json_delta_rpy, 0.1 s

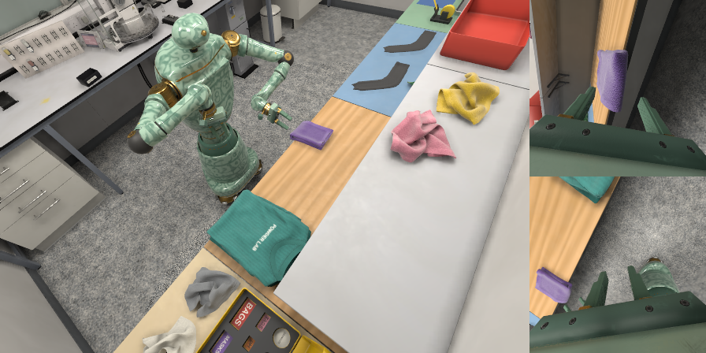R 417 -221 227, 24 0 -97, -68 -71 -17, 36. L 504 150 21, 95 0 -31, -31 -1 -95, 76. Base. Camera 1130 -686 1054, -42 39 -82, 79 59 -12

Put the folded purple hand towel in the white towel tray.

{"left": {"position": {"x": 1.8, "y": -0.3, "z": 0.0}, "rotation": {"roll": 0.0, "pitch": -0.2, "yaw": 0.0}, "grip": 0.72}}
